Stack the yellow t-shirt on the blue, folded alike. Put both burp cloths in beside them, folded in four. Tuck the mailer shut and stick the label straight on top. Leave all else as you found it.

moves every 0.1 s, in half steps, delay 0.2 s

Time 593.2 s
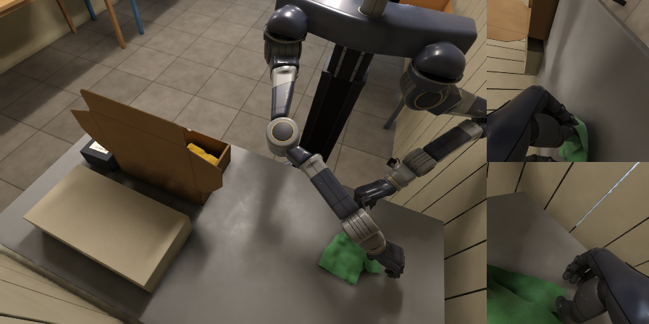C554 R611705304506600499597494477027t515528623i521570625m504570625r488571622l472573609e538642371 L605701340492582443599500485000t514457624i522450626m502453625r488453622l472451609e703643396

R502520504
R497518503499500501500
R497516503
R500510503
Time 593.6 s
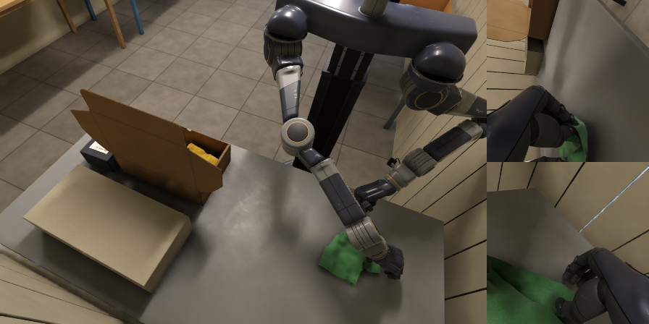C554 R612709305504600499598495480031t515524624i521570625m504570625r488571622l472573609e544643372 L605701340492582443599500485000t514457624i522450626m502453625r488453622l472451609e703644396

R500502503501500501500
L500498503
R499498504
hold
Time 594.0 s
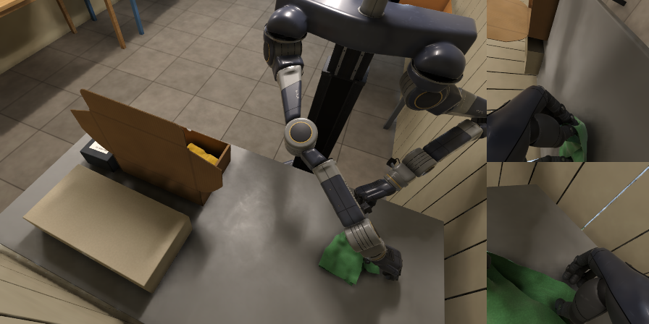C554 R612711304504600500598496480032t515524624i521570625m504570625r488571622l472573609e547643372 L605701340491582443599500485000t514457624i522450626m502453625r488453622l472451609e703643396

hold
R499504504
R500508503
R500508503
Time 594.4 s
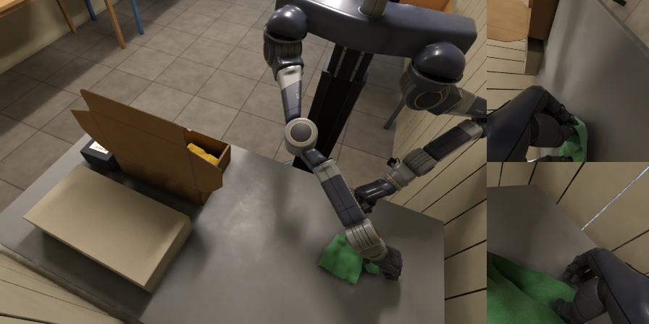C554 R612712305504600500598496480032t515524624i521570625m504570625r488571622l472573609e547643372 L605701340492582443599500485000t514457624i522450626m502453625r488453622l472451609e703643396

R499508504
hold
R499506504t500500501
hold
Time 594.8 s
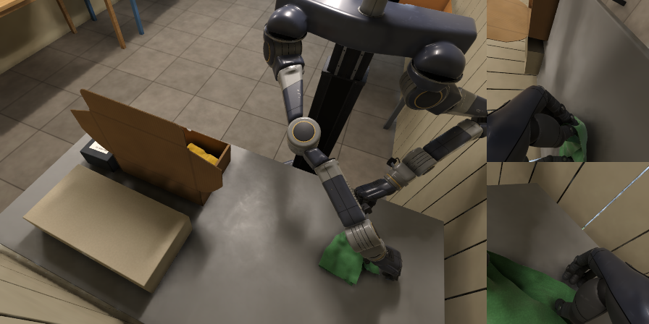C554 R612712304503600500598497480032t515523624i521570625m504570625r488571622l472573609e549643372 L605701340492582443599500485000t514457624i522450626m502453625r488453622l472451609e703643396

R497506503499500499500
R496506504
hold
hold
hold
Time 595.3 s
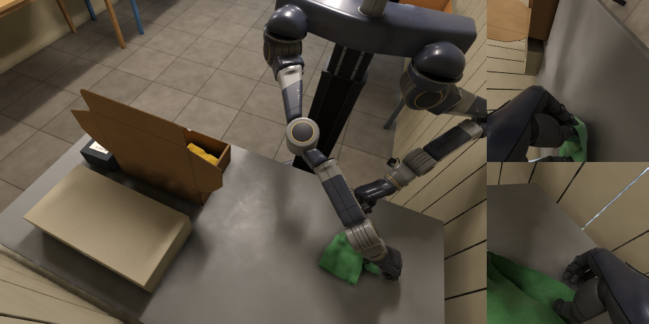C554 R612711305503600499598496480032t515523625i521570625m504570625r488571622l472573609e548643372 L605701340491582443599500485000t514457624i522450626m502453625r488453622l472451609e703643396

R499506504t500506500i500496501m500496501r500495500l500495500
hold
Rt500506500i500495500m500495500r500495500l500495500
Rt500506500i500493500m500494500r500495500l500495500
Ri500493500m500494500r500495500l500495500
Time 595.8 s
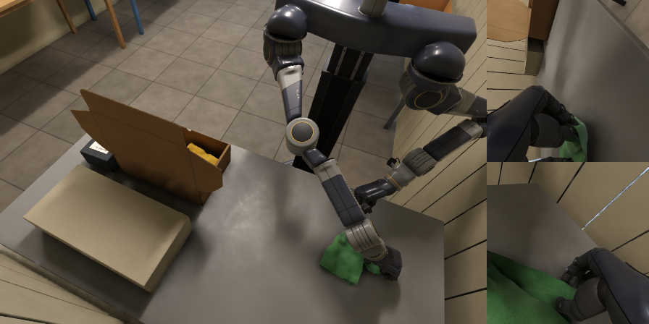C554 R612711304503600499598497480023t515528625i521566626m504566626r488566622l472568609e548643372 L605701340492582443599500485000t514457624i522450626m502453625r488453622l472451609e703643396

Rt500505500i500493500m500495500r500494500l500495500
Rt500505500i500493500m500494500r500494500l500495500
R499508504t500505500i500493500m500494500r500494500l500495500
Rt501506499i500493499m500494499r500494500l500495500
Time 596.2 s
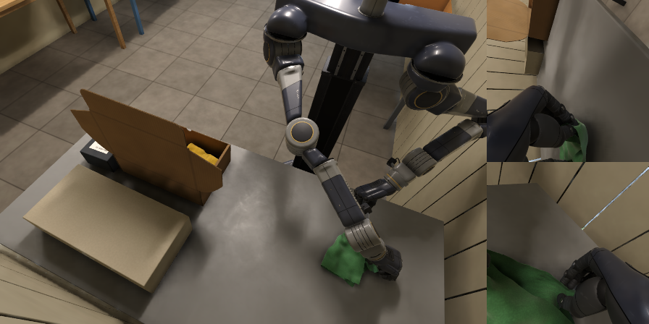C554 R612711304504600499598496480008t514534625i521556626m504558626r488558622l472561609e548643372 L605701340492582443599500485000t514457624i522450626m502453625r488453622l472451609e703643396

Rt501506500i500492499m500494500r500494500l500495500
R497506503i500494499m500495500r500494500l500495500
Rt501500500m500494500r500494500l500495500
Rt500504499i500497499m500498499l501494500
